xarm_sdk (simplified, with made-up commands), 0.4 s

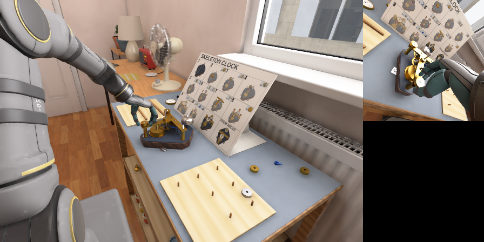R 318 372 91, 0 0 -100, 96 -28 0, 29, tips 13 18 104, 20 60 106, 5 60 106. Base. Camera 158 -196 428, 41 76 -50, 88 -47 1
arm.set_servo_cartesian([318.5, 371.7, 90.7, 180.0, 0.3, 73.9])
arm.set_gripper_position(307)
arm.move_thumb(13.0, 18.2, 104.5)
arm.move_index(20.3, 59.8, 105.5)
arm.move_middle(5.4, 59.9, 105.7)
base.move(0.0, 0.0, 0.0)

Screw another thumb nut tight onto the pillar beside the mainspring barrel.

arm.set_servo_cartesian([316.4, 372.0, 90.4, 180.3, 0.1, 124.0])
arm.set_gripper_position(303)
arm.move_thumb(12.3, 18.2, 104.5)
arm.move_index(20.3, 59.7, 105.5)
arm.move_middle(5.3, 59.4, 105.7)
